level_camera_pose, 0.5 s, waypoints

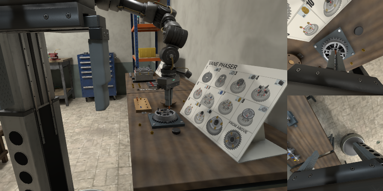R -108 56 199, 0 100 0, -99 0 10, 110. L 104 258 775, 0 100 1, -64 0 -77, 4. Base. Camera 352, -1 27 96, 100 3 0
R473514300500600500401500510110 L526565444500600501436500423004 B500500500

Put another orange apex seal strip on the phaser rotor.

L527569442500600500437500422000
